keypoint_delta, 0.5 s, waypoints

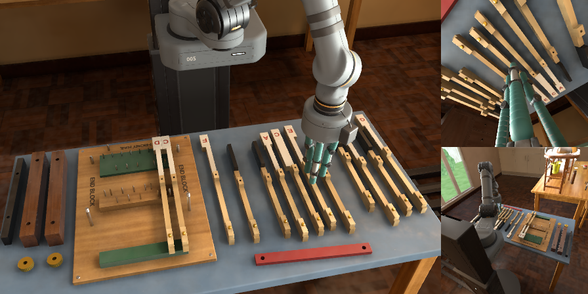R 223 780 762, -1 100 1, -98 -1 -19, 26. Base. Camera 840, 0 67 74, 100 0 0

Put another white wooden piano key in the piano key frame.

R498534500503500497503501497
